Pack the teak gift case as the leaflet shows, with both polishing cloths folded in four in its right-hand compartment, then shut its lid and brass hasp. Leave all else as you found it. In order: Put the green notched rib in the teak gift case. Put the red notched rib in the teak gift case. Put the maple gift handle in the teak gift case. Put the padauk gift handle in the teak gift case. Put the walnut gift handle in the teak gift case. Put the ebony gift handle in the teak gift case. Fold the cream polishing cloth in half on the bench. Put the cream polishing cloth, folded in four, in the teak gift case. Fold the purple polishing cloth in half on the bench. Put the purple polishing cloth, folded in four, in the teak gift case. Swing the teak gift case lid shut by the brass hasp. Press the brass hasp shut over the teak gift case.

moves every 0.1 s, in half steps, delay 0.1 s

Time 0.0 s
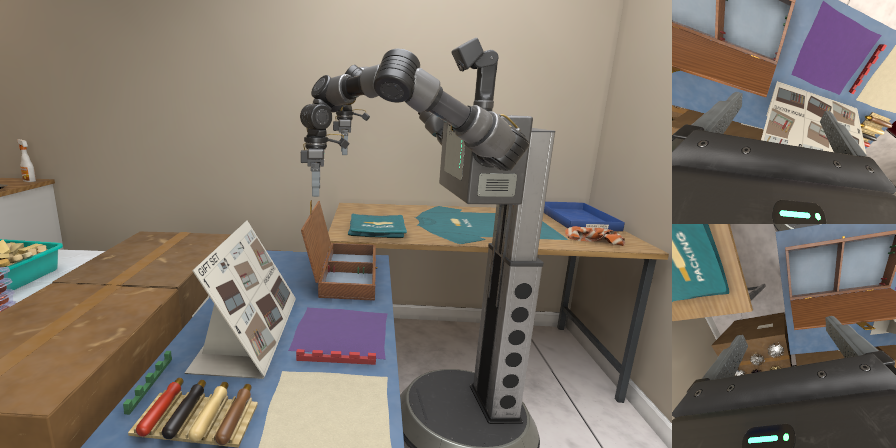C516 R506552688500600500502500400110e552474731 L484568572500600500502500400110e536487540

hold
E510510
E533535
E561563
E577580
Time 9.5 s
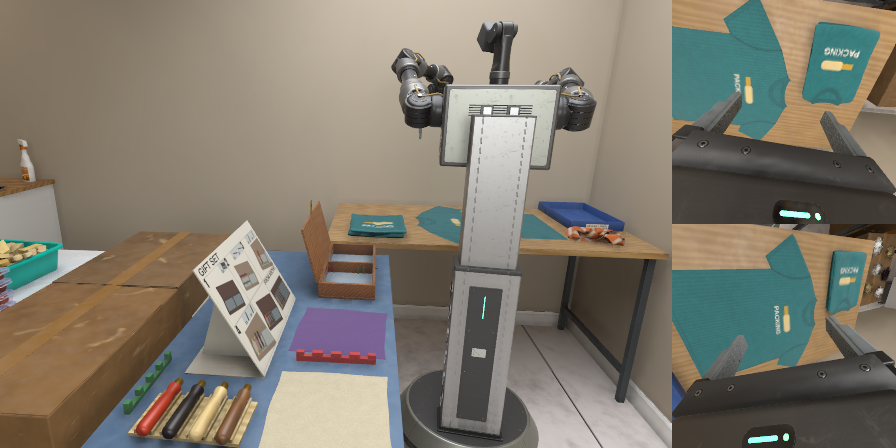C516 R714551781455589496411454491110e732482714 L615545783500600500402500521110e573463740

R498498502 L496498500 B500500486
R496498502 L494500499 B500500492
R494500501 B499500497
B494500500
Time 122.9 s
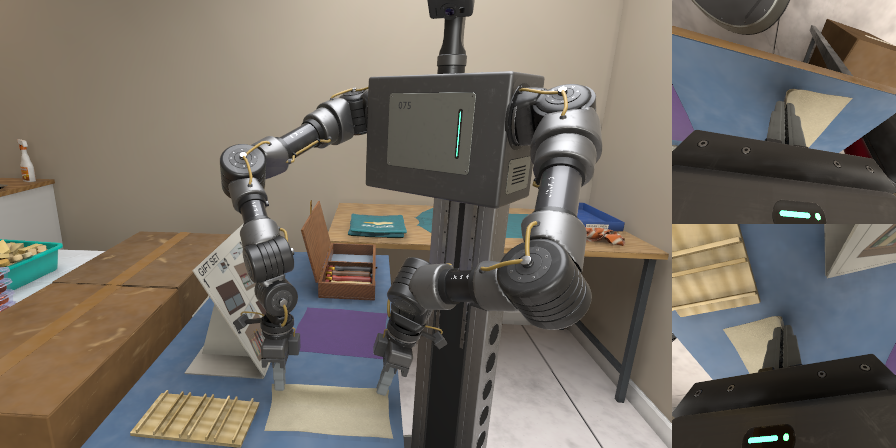C516 R470652454502600500507500600002e447542495 L524651450474597502493500400002e573565396

R503524532501500502523 L503526532499500498523e484518524
R501514517 L501512517
L502504506
R500498500
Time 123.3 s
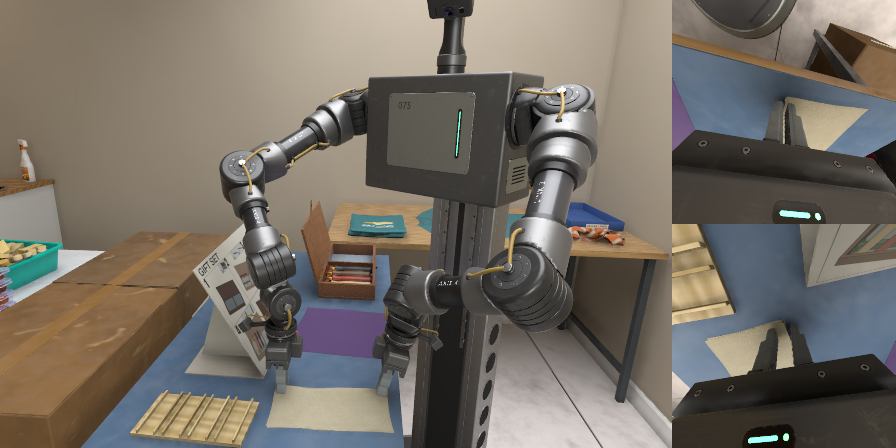C516 R470658461500600500506500600024e446546499 L525657457475597501494500400012e570569402

R500498500
hold
R500498500 L498496501
R501482502 L499482503
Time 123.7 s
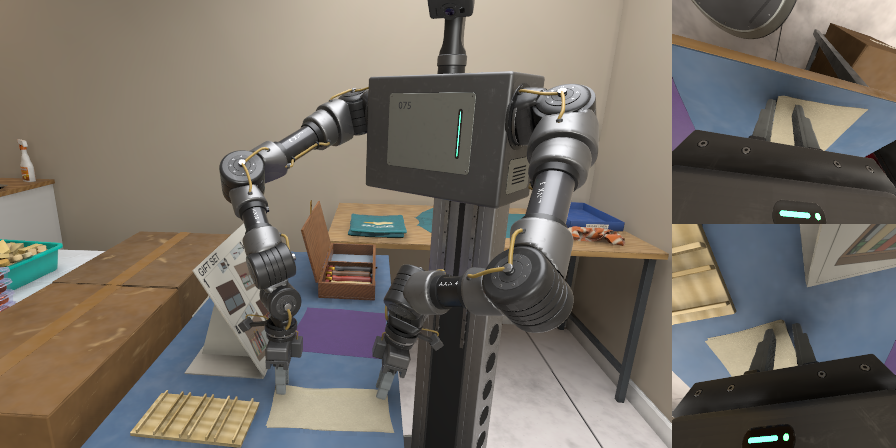C516 R470657461500600500507500600025e445546499 L525657457475597501493500400025e570569402

R502462506500502500515 L500464504500502500515
R505444517497508499500 L497444503499506503500
R513434529494516496500e456458534 L490432502495514504500
R522432545488528492500e450464552 L480432500491526508500
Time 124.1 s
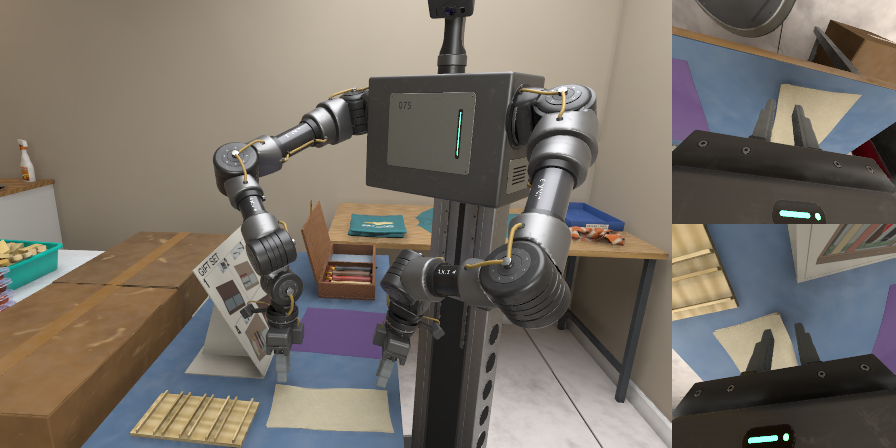C516 R471648463501600499511501599037e442542501 L524648458474597502490499400025e568567400

R530434555483538490500 L473434498487534510500
R535436557481544491500 L470436500488538512500
R539438551482546493500 L467438503488540514500e469454489
R540442542482548495500 L467444505491540515500e480458485
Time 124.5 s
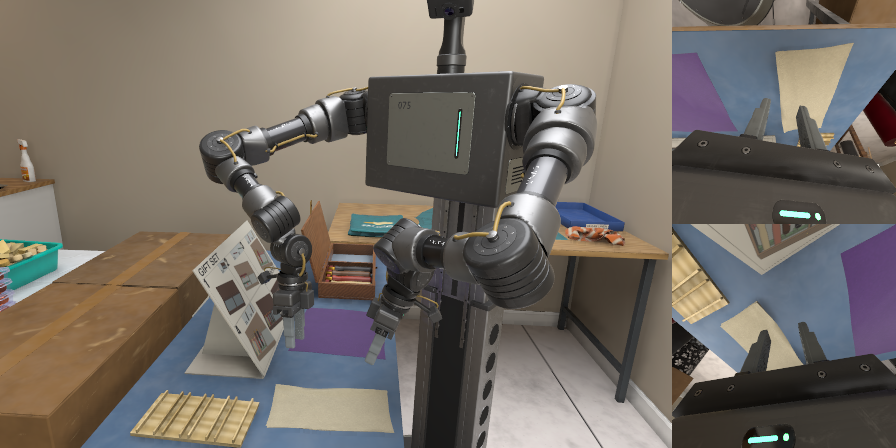C516 R477634474504599485538512592040e431536514 L518634458467594501466489407040e561558398

R540448533482548495500 L467450503493540514500
R538458523485548496500 L467458499496542511500
R538468512489548496500 L467468495497544508500
R535482500492548497500 L467482488499546503500
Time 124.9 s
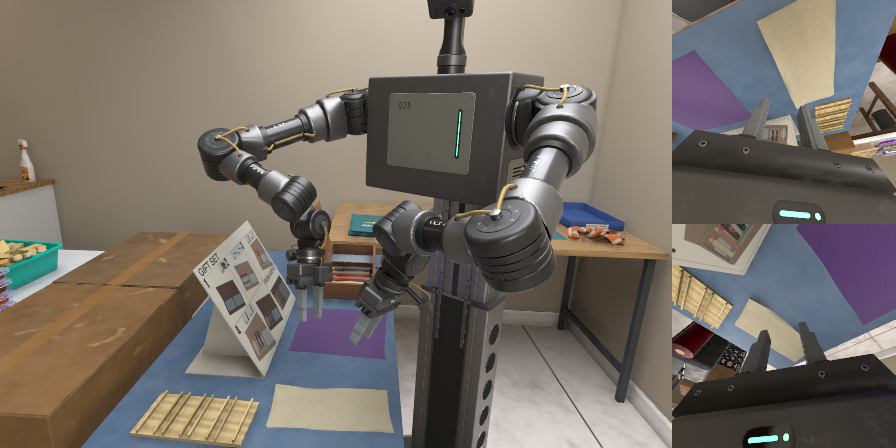C516 R485624481500596473567520571040e429535518 L511624458460591508441481422040e559550394

R532496488497548497500e548492410 L467494479500548500500
R526510476500548496500 L470508471498548496500
R522522465504546494500 L473522464496548491500
R519536459507542491500 L474536459496548486500
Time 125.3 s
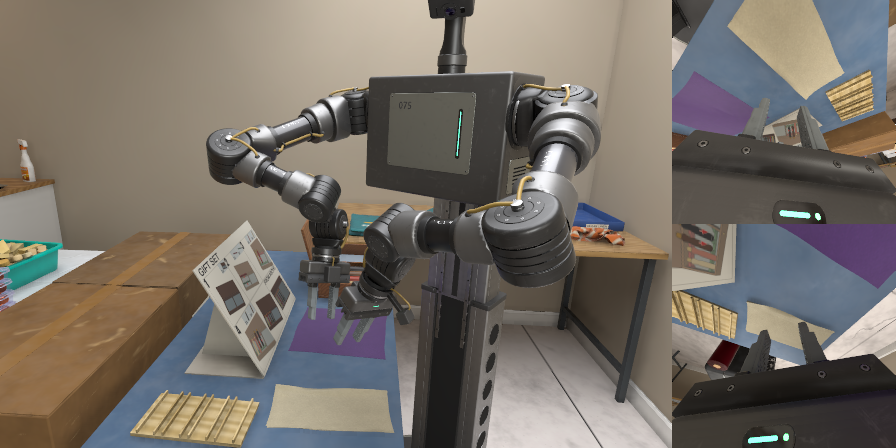C516 R492624477493596472588520543040e438534502 L505624454466592520418481447040e563546390

R515544454506540489500 L474546455493548483500
R513550449507538486500 L476552449490546482500e451480523
R514552446506536484500 L478552449490544482500
R512548447504534485500 L481548451489540485500
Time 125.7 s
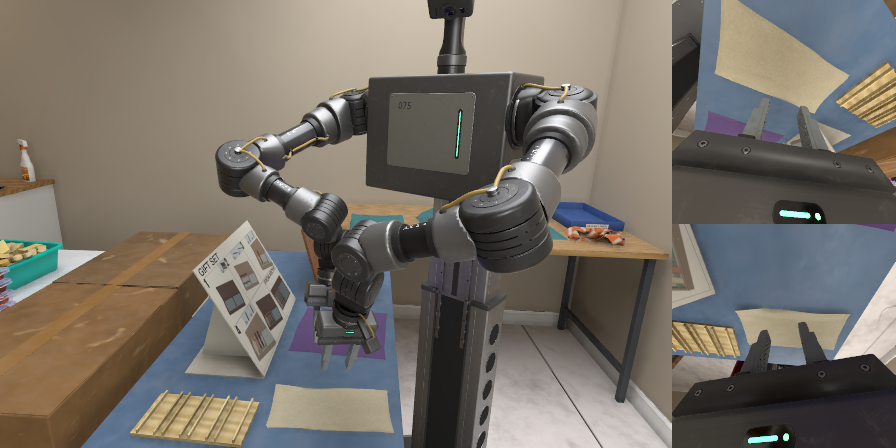C516 R495634467494598479598510516040e444540497 L499634444485596524403490479040e556542393

R510542452503530488500 L484542457490536487500
R508530464502524490500 L489532470492528491500
R507522475499518494500 L493522479492520492500
R503512488498510496500 L495512489494512496500
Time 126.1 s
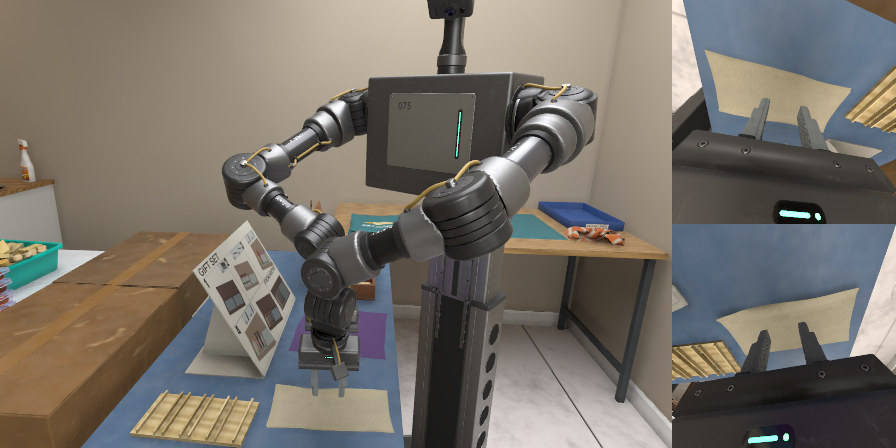C516 R497641458498598482600502498040e448547496 L496641436499598520400498502040e545541401

R502506495 L498506494
R499500498500500500500
hold
hold
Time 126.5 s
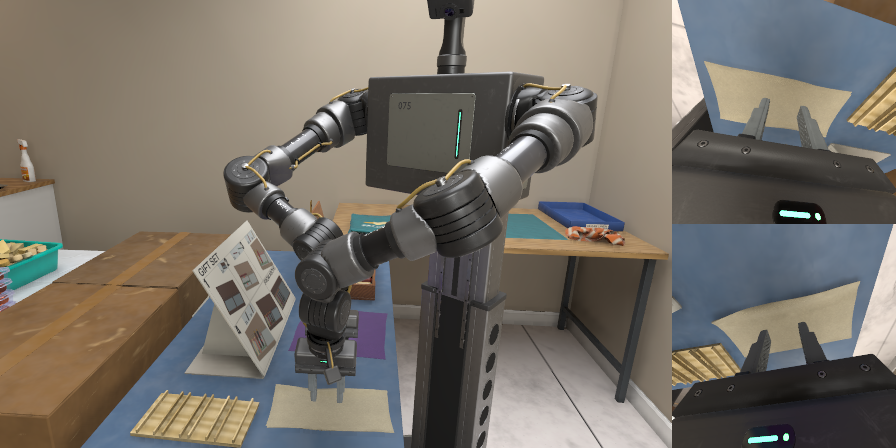C516 R497643456499598482600500493040e449549496 L496643434501598518400500507040e543541403

R500500500
R500502500 L499502503
R501514502 L501512502500498500500
R501526502500498500500e507510501 L503526501
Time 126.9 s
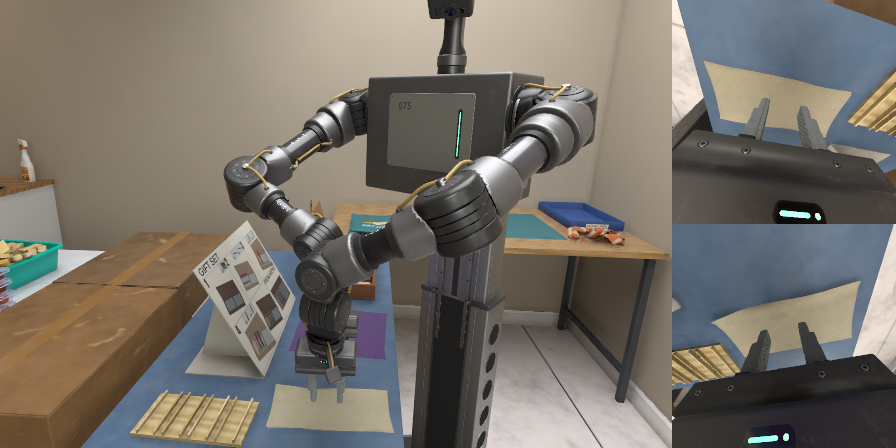C516 R497643456499598482600500493040e449549496 L496644435501598518400500507040e543541404

R503536501 L503536501
R503542501500498500500 L503540501500498500500
R502544504 L503544503
R501540502 L501542502
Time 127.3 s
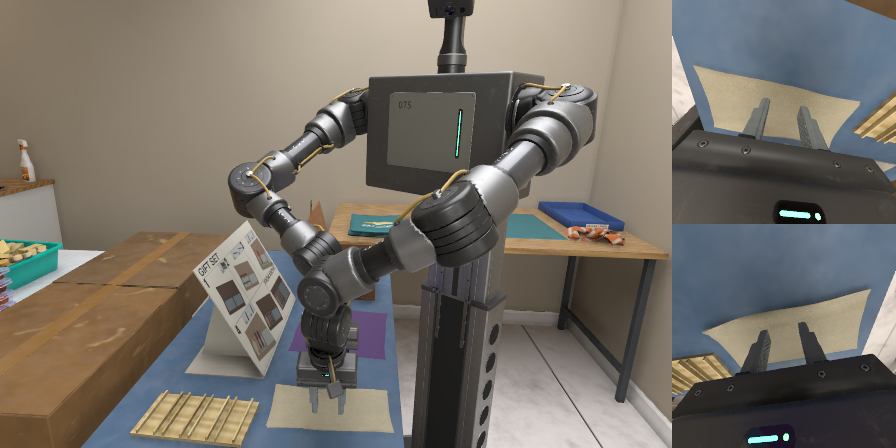C516 R498652457499598482600500495040e451552497 L496651435501598518400500505040e543546406

R500534500 L501536502
R501528502 L500526500
R500516500 L500516500
hold
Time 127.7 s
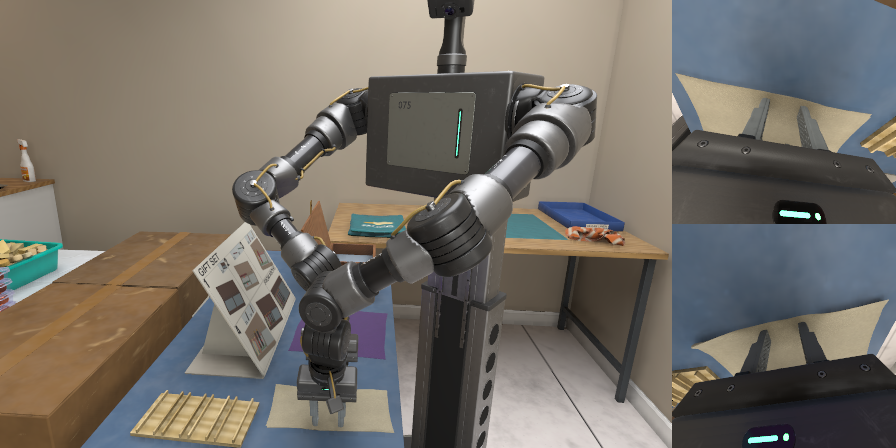C516 R498658457499598482600500495040e453557499 L496658435501598518400500505040e542551410

hold
R500504500500500500490 L500504500500500500490
R500504500500500500490 L502504499500500500490
R500504500500500500490 L502504499500500500490
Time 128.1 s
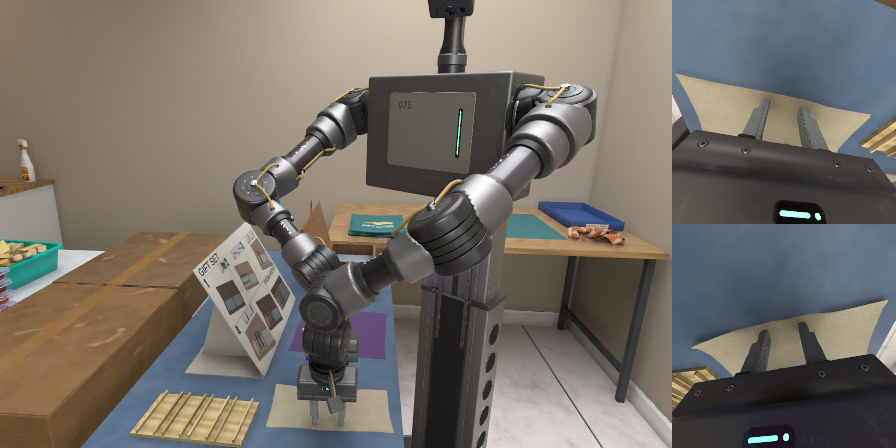C516 R498658457499598482600500495040e453557499 L496658435501598518400500505040e542551411

R500504500500500500490 L500504500500500500490
R500504500500500500490 L500504500500500500490
R498504501500500500490 L500504500500500500490
R498504501500500500490 L500504500500500500490
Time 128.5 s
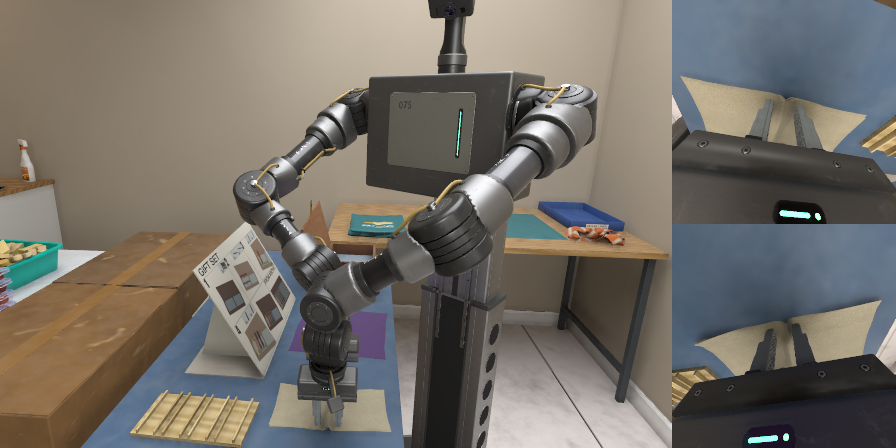C516 R498658457499598482600500495020e453557499 L496658435501598518400500505024e542551410

R498504501500500500490 L500504500500500500490
R500504500500500500493 L502504499500500500490
R500504500500500500495 L502504499500500500495
L501504497502500499495
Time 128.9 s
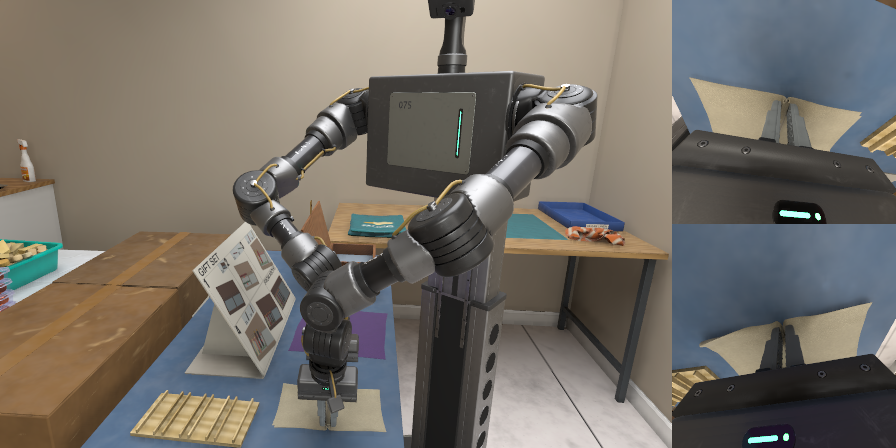C516 R498658457499598482600500495005e453557499 L497658435501598518400500505008e542551410

L499504498
hold
R498504501502500499490
hold
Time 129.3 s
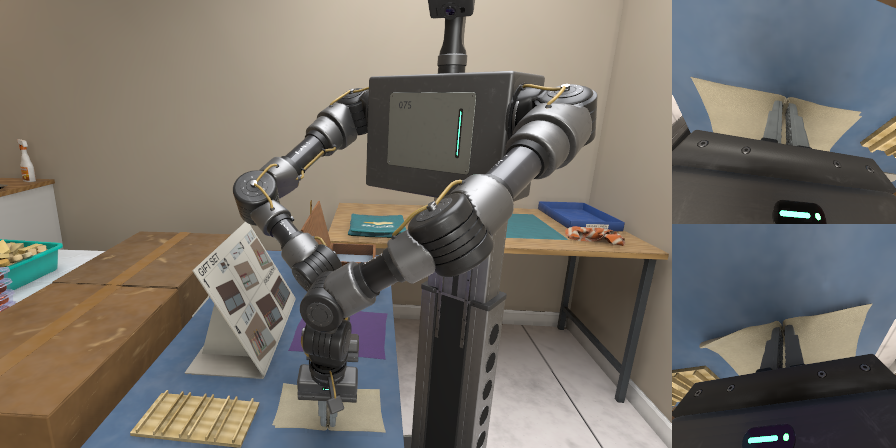C516 R498658457499598481600500495005e453557499 L497658435501598518400500506008e542551410

hold
R499498503 L499498498
R499484503e495486493 L499484498
R498472501 L499472498
R500466500 L500466500
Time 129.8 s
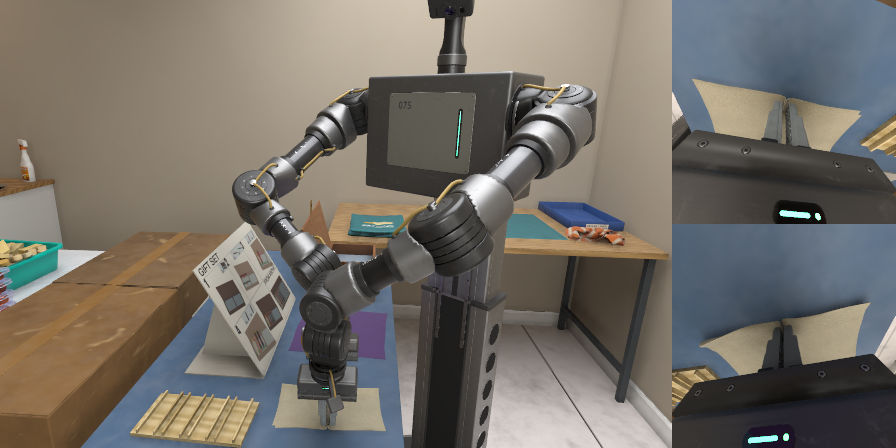C516 R498657457499598482600500495002e453556498 L496657435501598518400500505007e543551410

R501474502 L502474499
L502486499
hold
hold
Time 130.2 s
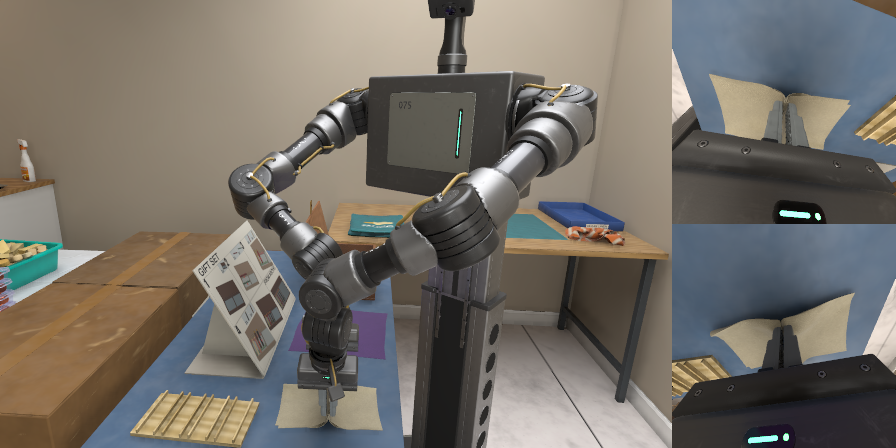C516 R498652457499598482600500495002e451553498 L497652435501598518400500505007e543547407

R500500500
hold
R501490502 L500490500
R501474502 L500474500
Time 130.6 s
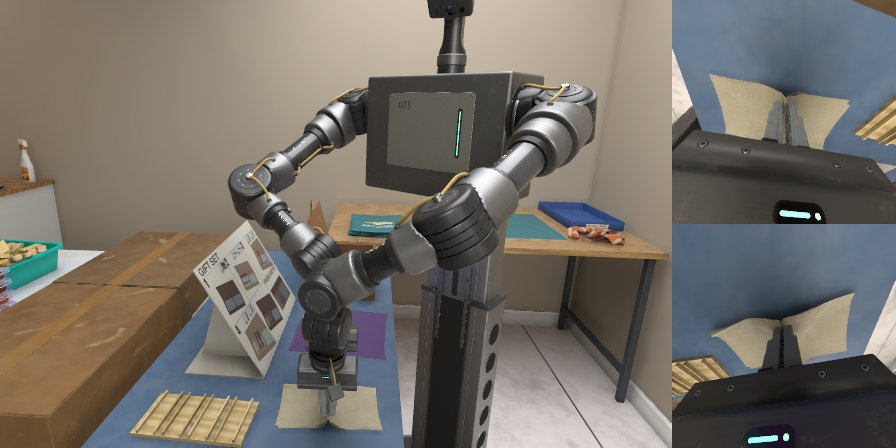C516 R498652457499598482600500495002e451553498 L496652435501598518400500505007e543547407

R500454500 L500454500
R500436500e487458484 L502436499
R500420500e485444480 L501418497e500442470
R501406502e486434478 L500406500
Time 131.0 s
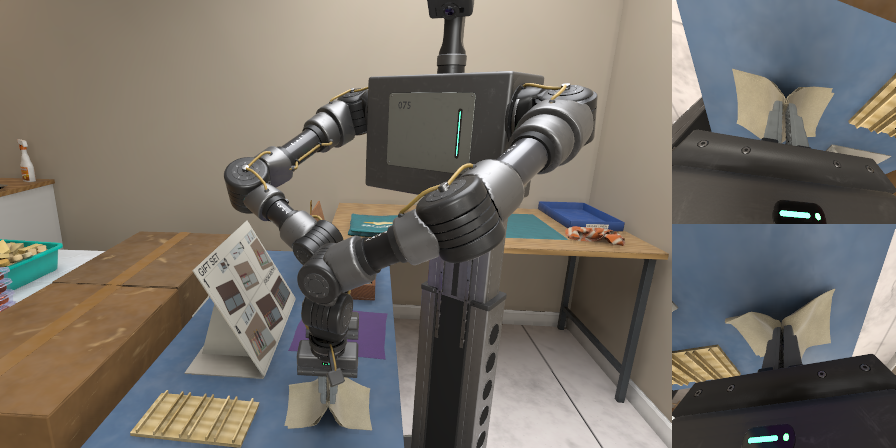C516 R498645457499598482600500495002e449548496 L496645435501598518400500505007e544542403

R501400502e488428477 L500400500
R501398502 L501396502499498498500
R499404503501494502500e491412478 L505400502500492500500
R498416505501482502500e493408483 L511414504503482501500
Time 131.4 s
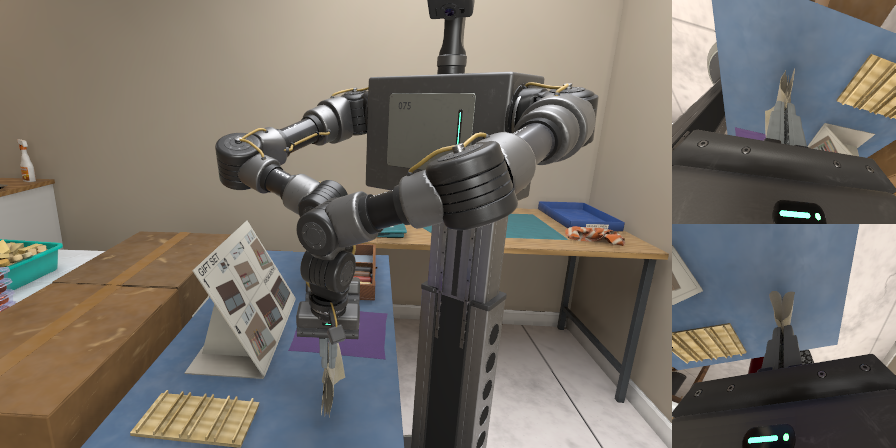C516 R498622457499598481600500495002e446533492 L496622435501598518400500505003e545528397

R497436508501474502500e491426495 L518434507505474502500
R497458508501470502500e487454506 L520458511505470502500
R495476509499468503500 L520474511505468502500
R493480509497468503500 L519480514506466504500
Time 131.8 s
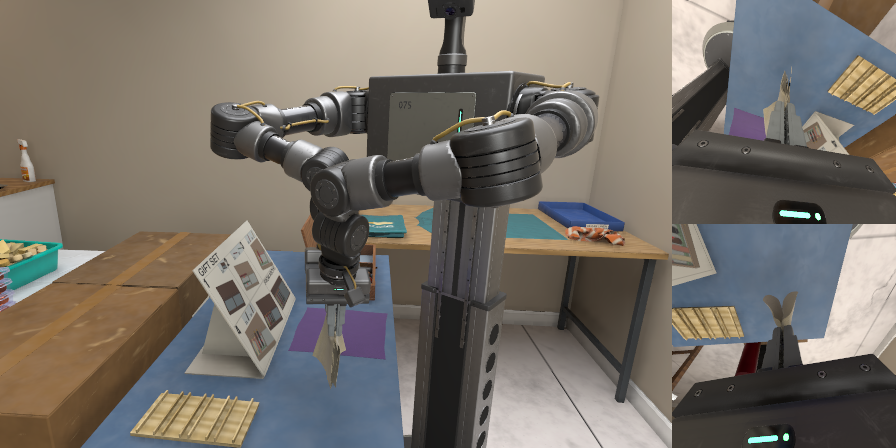C516 R497608458500598481600501509002e443518490 L499608436496598520400498491003e550521390

R495480509497468503500 L520480515506466504500
R496480506499468503500 L522480515506466504500
R496480506499466503500 L522480515506466504500
R496480506498466501500 L520480515504466505500
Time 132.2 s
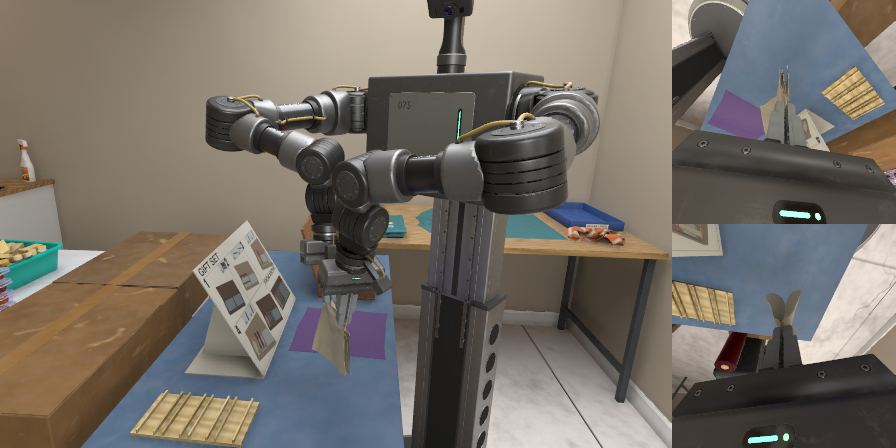C516 R496603460503598480594504534002e441514493 L504603439487597522407496464003e557522386

R496482506496470502500 L516480517504468505500
R495484504498474501500 L513482516504472505500
R497486503499478503500 L512486512502476504500
R498490501499482503500 L510490509501482502500
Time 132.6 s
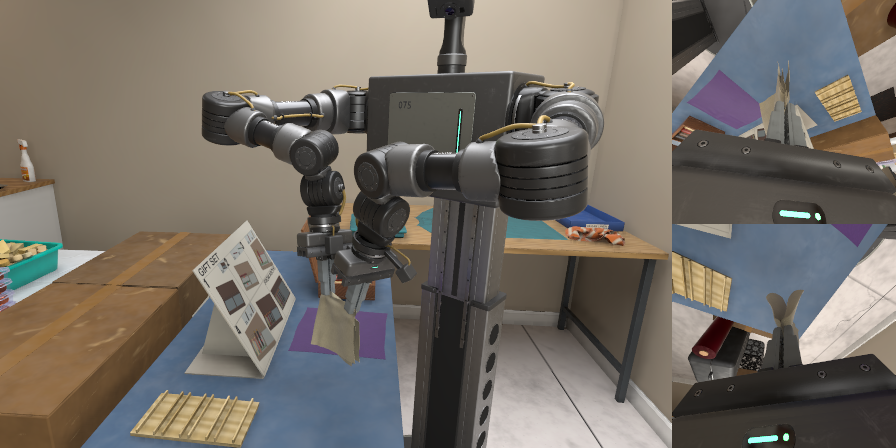C516 R495599461507598479583506555002e438512497 L507599443479595521418494443003e561523383

R500494500498488501500 L507494506501490502500
hold
L500500500500498500500
L500500500
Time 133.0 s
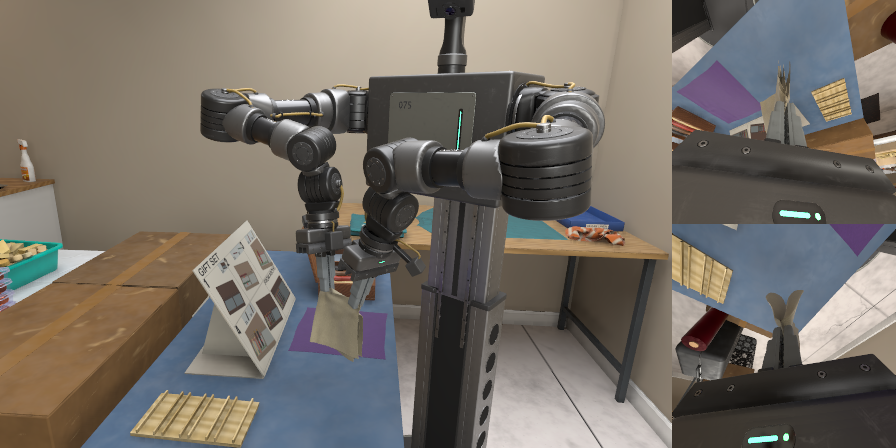C516 R495598461508597479578507562002e437511498 L509598444475595519424493436003e562523383

hold
hold
hold
hold
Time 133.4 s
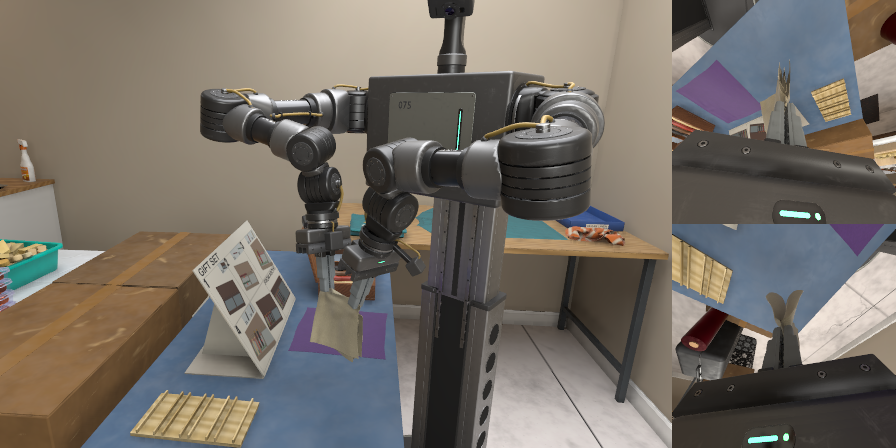C516 R495598461508597479578507562002e437511498 L509598444475595519424493435003e562523383

B497500494
B491500482
B484500469
R502496508 L502496508 B478501457
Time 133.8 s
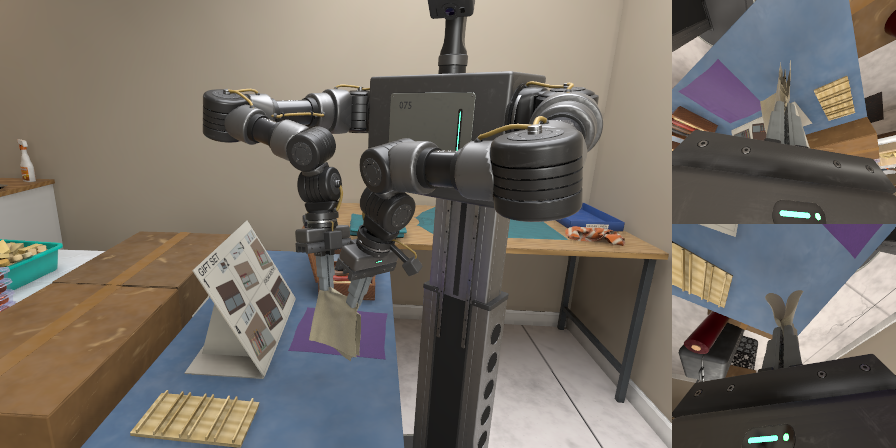C516 R495598463507598479580507560002e437511502 L508598446476595520423494437003e560523385

B472501445
R500498509 B467502437
B464502431
L500500500500502500500 B461503426
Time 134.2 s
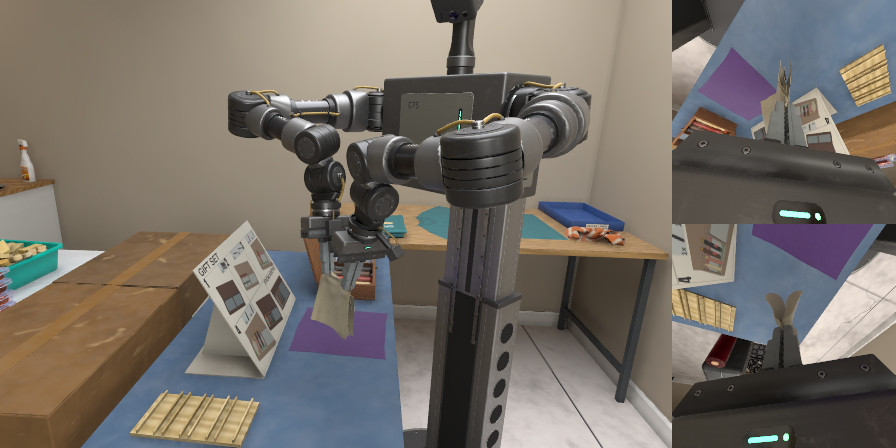C516 R495598488503597478589507545002e444511530 L505598468480595524413493452003e547523396

B460503423
B460503424
B460503425
B462503428
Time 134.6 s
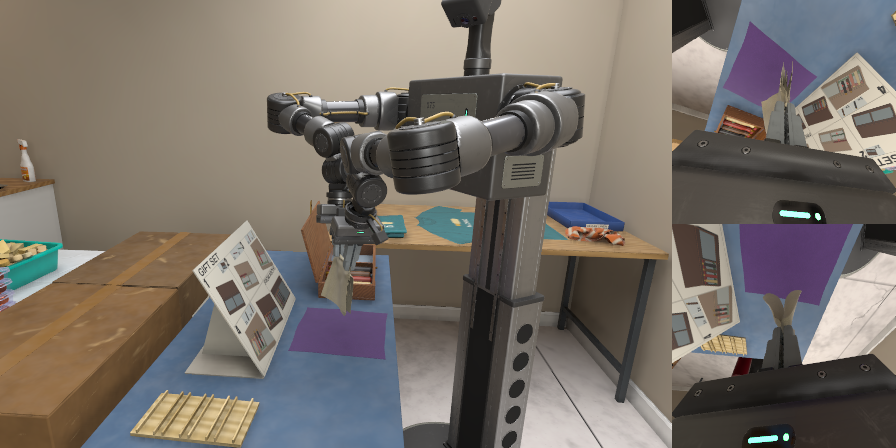C516 R502598517498597478597507524002e462511570 L507598496486595528404494474003e532523416

B466502436
B470502444
B475501453
L499502494 B481501463
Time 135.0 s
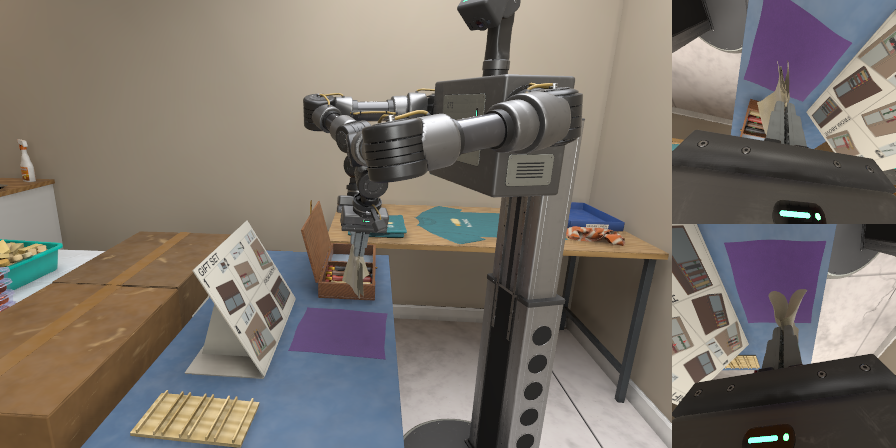C516 R514598540494597478600507505002e485511601 L515598518491595530401493492003e523523436

R498500496 B488501477
B494500488
R496502495 L497500494500498500500 B499500493
B502500487
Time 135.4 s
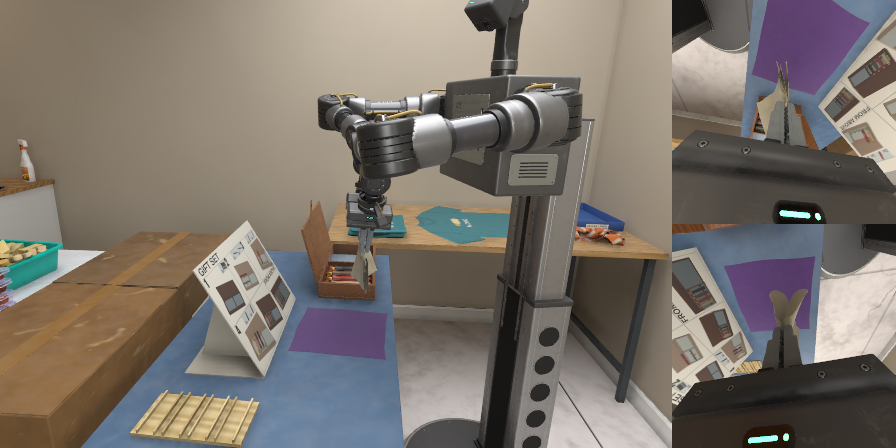C516 R518598546493597479600507499002e495511611 L518598525493595530400493498003e521523444

B503500474
R500500504 L500500504 B504500462
B505500453
B507500444
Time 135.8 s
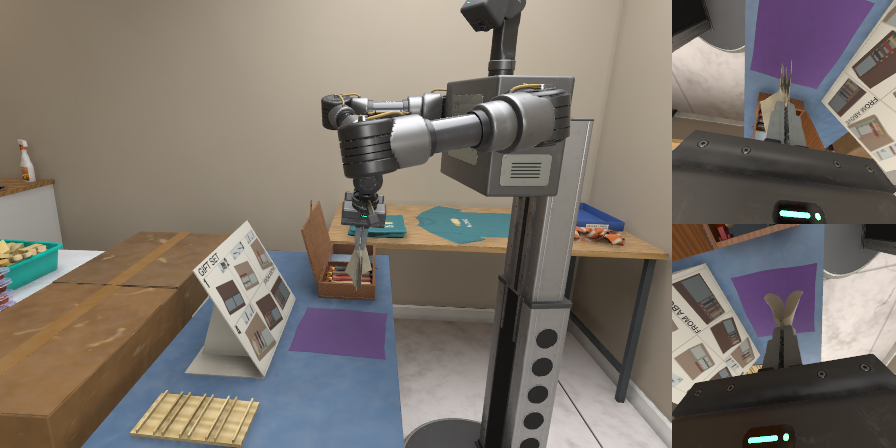C516 R516598553491598480599507491002e499511619 L515598532495595531400493505003e513523450

R501500503 L499500502 B508500435
R500500500 L498500499500502500500 B508500429
B508500425
R501498502500502500500 B509500421
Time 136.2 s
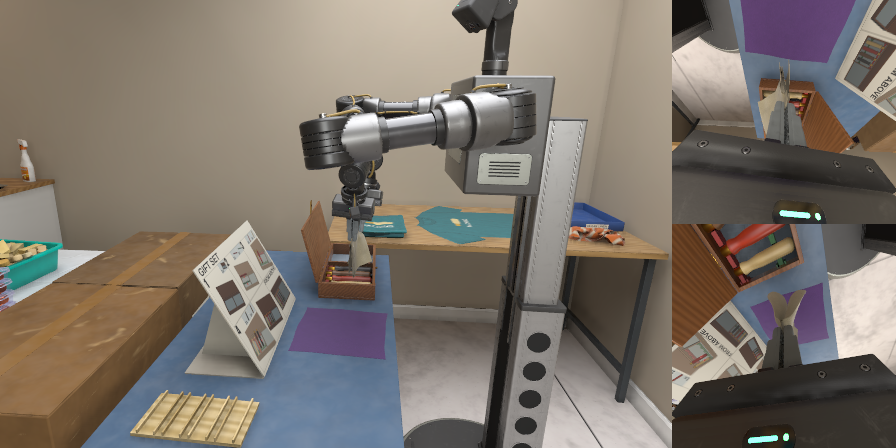C516 R517598573488598482596507472002e511511639 L511598552502595531403493525003e494523470

B510500419
L502500502 B510500419
B509500420
B509500424
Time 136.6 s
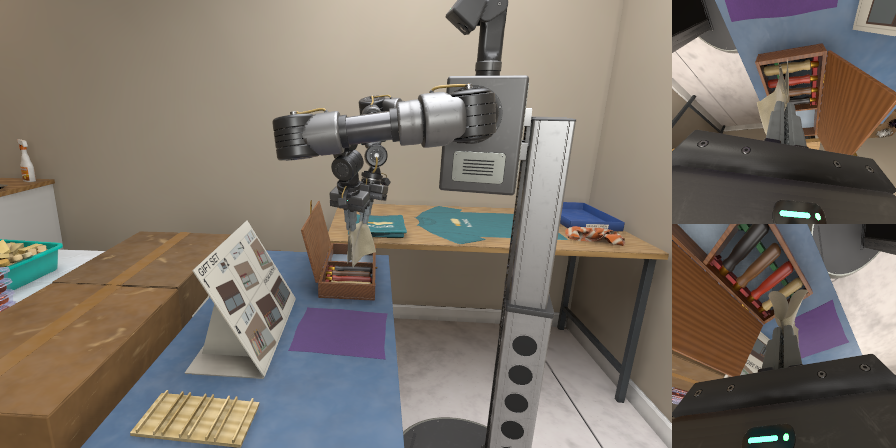C516 R522598596483597485586507450002e532511661 L511598577509595530412493547003e476523501

B509500430
B508500436
B506500443
B505500453
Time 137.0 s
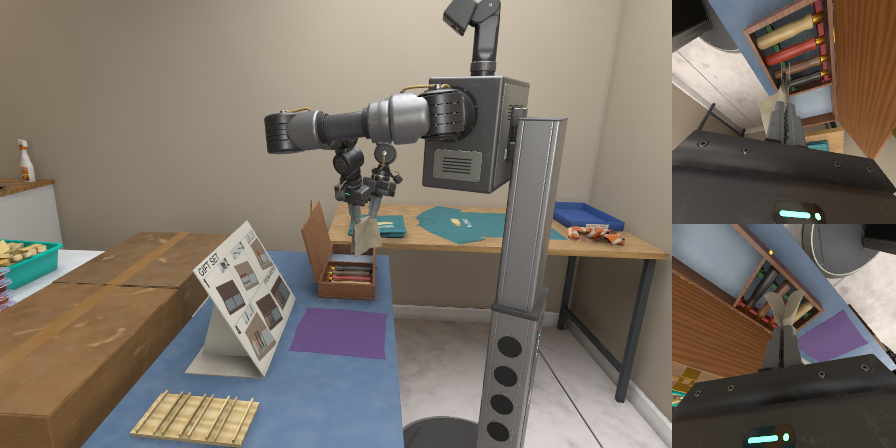C516 R531598613481597489574507434002e554511676 L516598597514595527423493564003e467523531

R501500498 B505500464
L499498496 B504500475
R497500497 B502500487
L496500495500498500500
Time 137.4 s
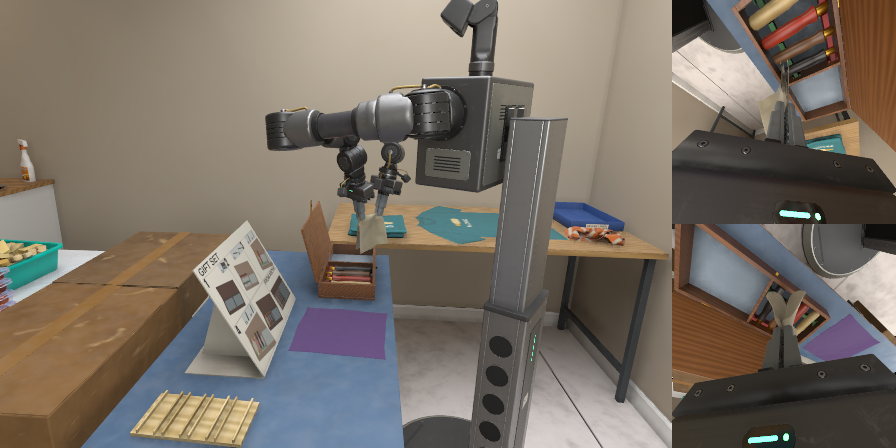C516 R536598621480597491567507427002e567511682 L520598606517595526430493571003e464523548

hold
hold
hold
hold
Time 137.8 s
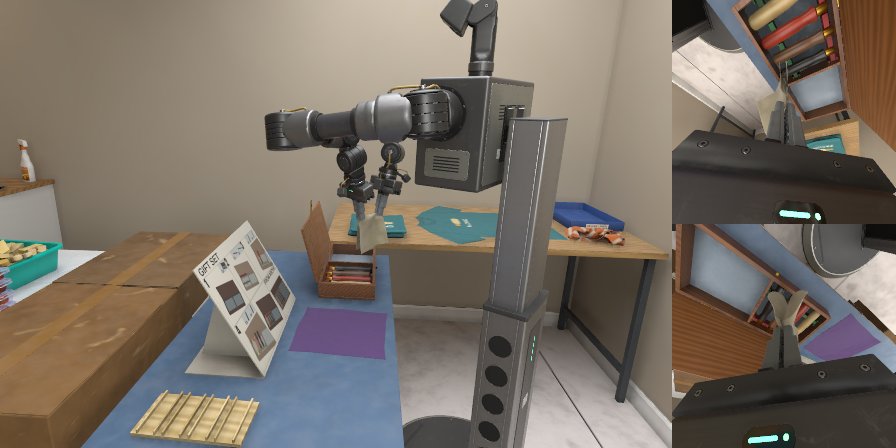C516 R536598621480597491567507426002e568511682 L520598606517595526429493571003e464523549

hold
R500500500
hold
hold
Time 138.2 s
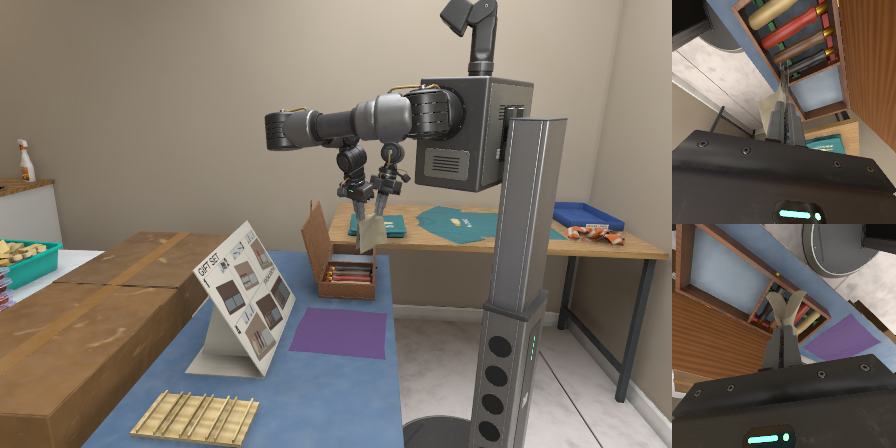C516 R536598621480597491567507426002e568511682 L520598606517595526429493570003e464523548

hold
hold
R501500502 L501500502
R495502510500496500500 L496502508500494500500
R487506523501490502500 L491506516503488501500
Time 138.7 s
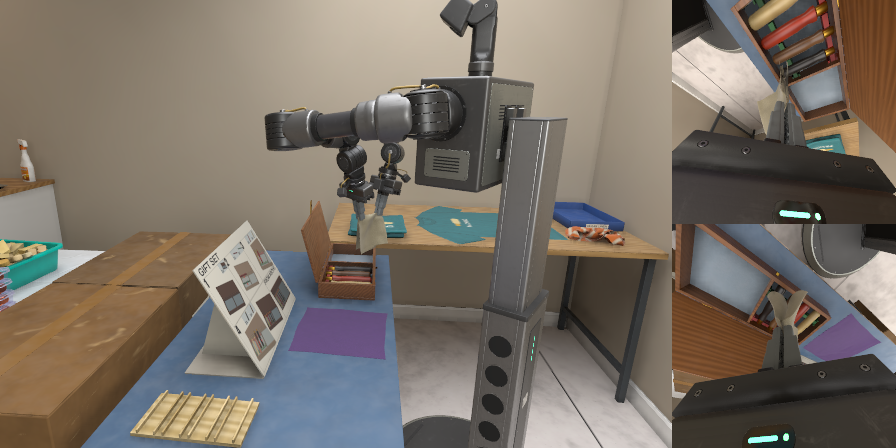C516 R536598621480597491567507427002e568511682 L520598606517595526429493570003e464523548

R479508539503484503500 L489508529504484501500
R472512549503480503500 L486512539504478501500
R464514561503476503500 L480514547504472501500
R459516567502472506500 L477516552505468503500
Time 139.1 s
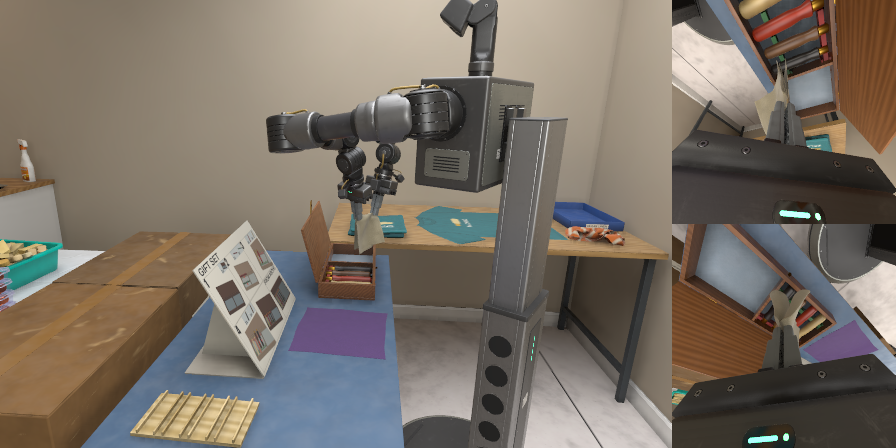C516 R532600628480597490575509434002e573512686 L518599612513594530421492561003e465525550

R456516570502470506500 L478516554508468504500
R455516568502470506500e522504514 L478516554508468504500
R457516565504470505500e511500507 L476516555507466502500
R454516564504470507500e508502504 L476516555506466504500
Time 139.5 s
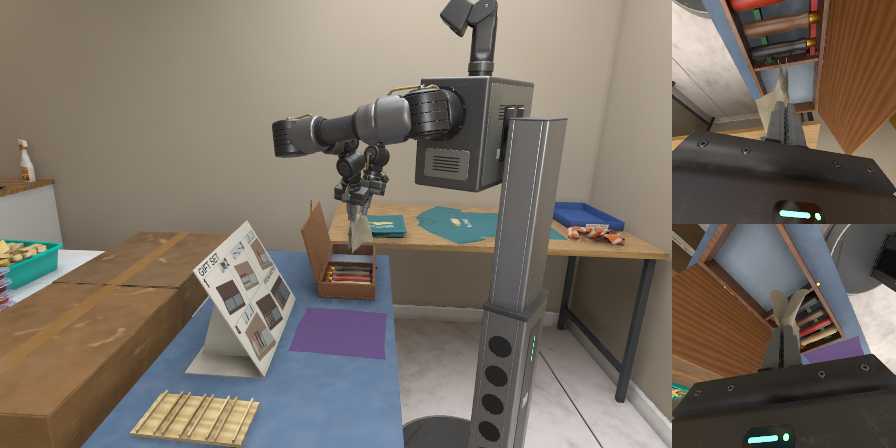C516 R523603643479597486587512452002e579514690 L513603623504593536410488541003e468528555

R454516564503470508500e505502503 L479516556506466504500
R457516565502470506500e492500496 L479514558506468504500
R462516557502472506500 L482516553506470504500
R464510550502476506500 L482510546506474504500
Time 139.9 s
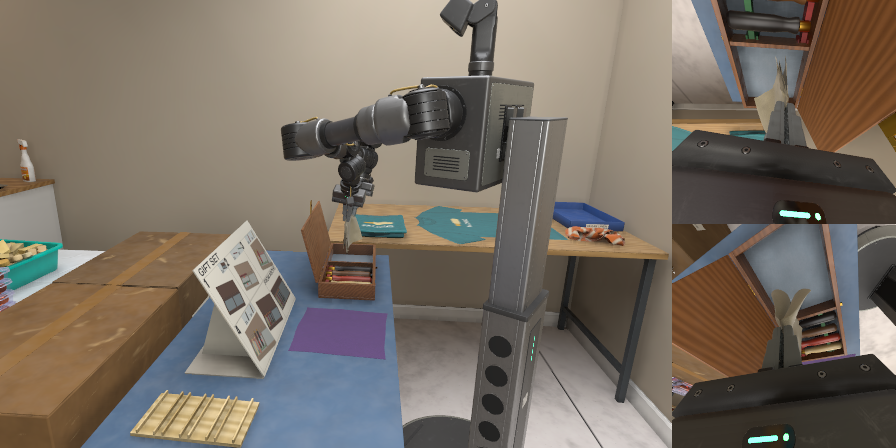C516 R513607656479596483595516473002e579515690 L508607635493592539403485518003e474531563

R476510536501482504500 L489508531503480503500
R482506523501488504500 L493504522503486503500
R489502512501494502500 L496502512503492501500
R496502506 L499502504
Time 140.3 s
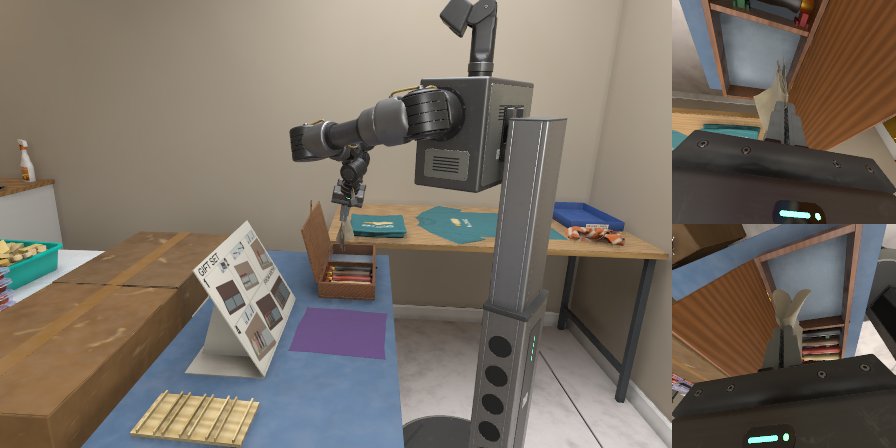C516 R508609664479596481597519486002e577516689 L505609642485591539402483503003e479532569

hold
R500500500 L500500500
hold
hold
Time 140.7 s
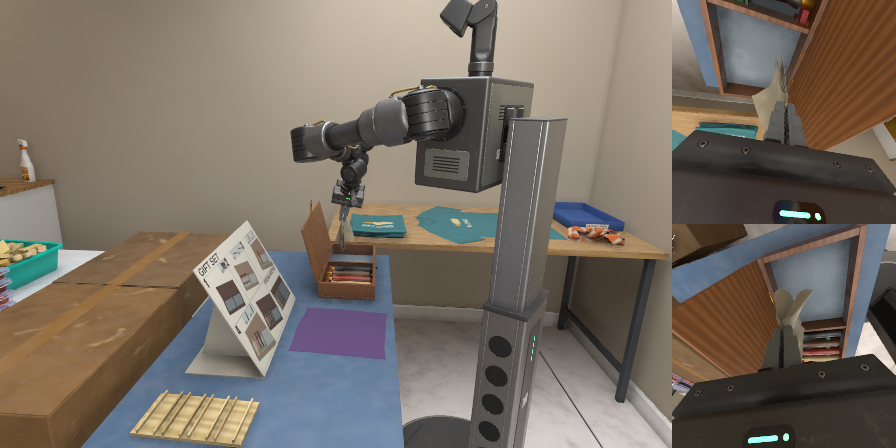C516 R507609665478596480597519487002e577516689 L505609644484590540402482501003e479533569

hold
hold
hold
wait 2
R496516501501500504500 L496516499499498504500
